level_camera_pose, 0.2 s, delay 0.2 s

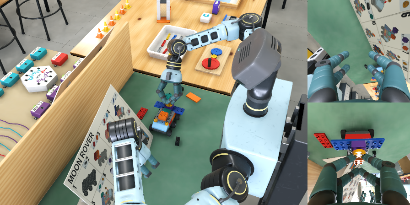R 30 965 974, -18 82 -55, 92 -6 -39, 13, tips 18 -14 129, 19 15 130, -19 5 127, -19 -5 127. L -60 879 605, 17 97 20, -75 -1 67, 43, tips 19 30 131, 19 -29 131, -19 -30 131, -19 30 131. Base. Camera 1973, -2 71 71, 100 3 0
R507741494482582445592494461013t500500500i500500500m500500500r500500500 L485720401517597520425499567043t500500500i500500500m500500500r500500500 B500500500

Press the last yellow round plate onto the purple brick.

R508742494478581446592499461000t501521490i500466481m500478485r500522485 L485720402517597520425499567043m500501500
